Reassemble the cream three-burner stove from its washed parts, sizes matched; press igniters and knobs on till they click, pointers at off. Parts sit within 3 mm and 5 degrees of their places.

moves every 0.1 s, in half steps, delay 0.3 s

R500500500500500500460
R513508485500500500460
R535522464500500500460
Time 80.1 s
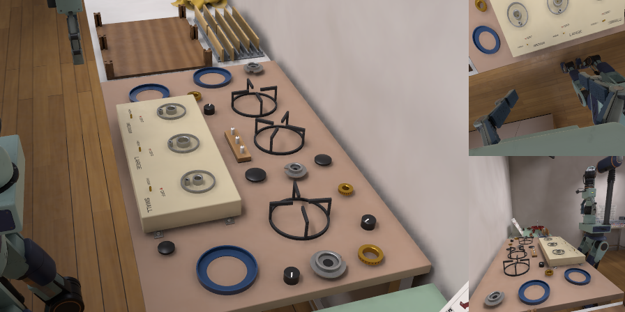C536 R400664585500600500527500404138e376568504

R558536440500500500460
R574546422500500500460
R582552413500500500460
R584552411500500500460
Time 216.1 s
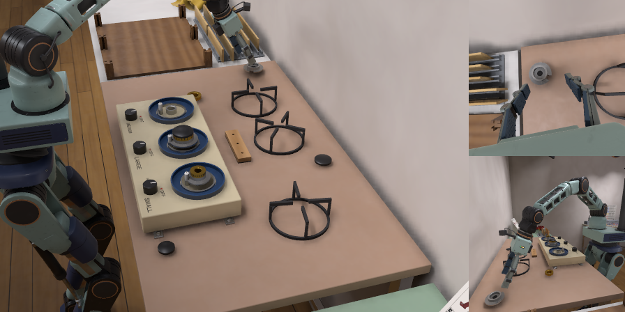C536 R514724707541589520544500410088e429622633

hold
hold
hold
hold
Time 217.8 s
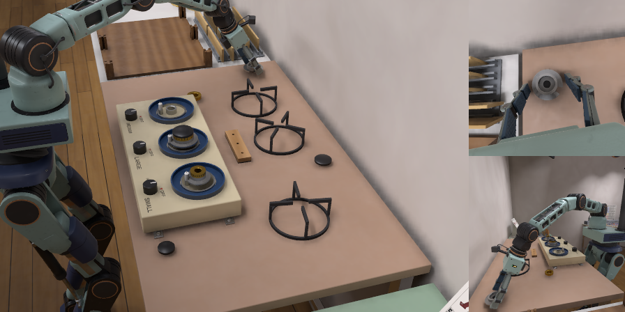C536 R519738713545587522544500410083e433643638

R500500500500500500490
R500500500500500500490
hold
hold
hold
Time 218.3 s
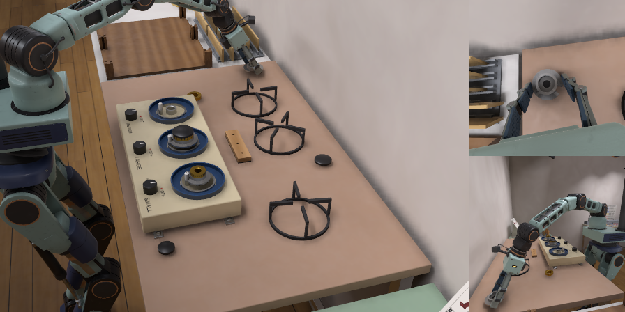C536 R519738713545587522544500410071e432643638

hold
R494482489500502500500
R481464473500506500500
R463452449500514500500
R444458424499522502500
R434462405499528502500
R428464394499534502500
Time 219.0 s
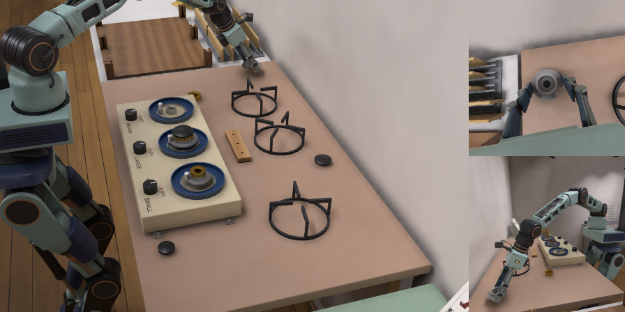C536 R516733709546586521541500409071e430635638

R426468390499538502500
R425470389496540502500
R425472389496542502500
R423472390499542502500
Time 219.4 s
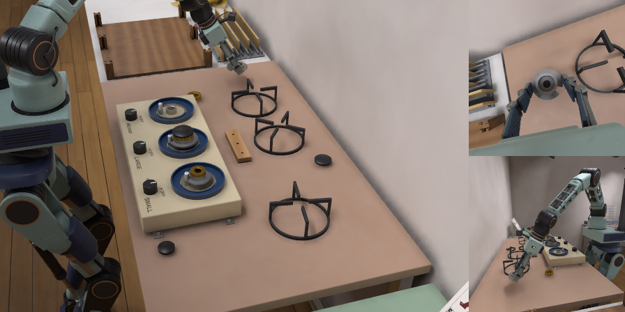C536 R502725688549586512521501402071e416612637

R423472390499542502500
R425470391496542502500
R423472390496542502500
R423474390497540500500
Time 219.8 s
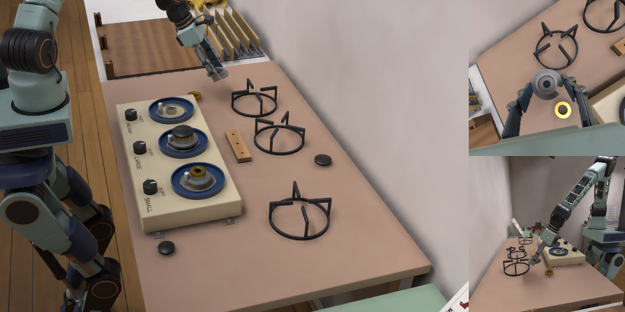C536 R486718664550586497491502400071e397598635

R422476389497538500500
R425482391496536502500
R433492401497530503500
R442504414499524502500
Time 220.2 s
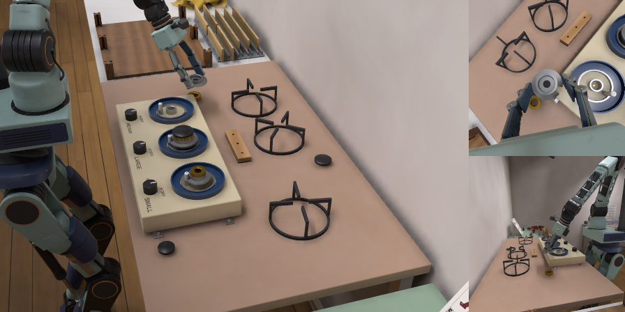C536 R469712640547587482462501407071e382589630

R461518444497516500500
R481526473497510500500
R492520491
R498508496
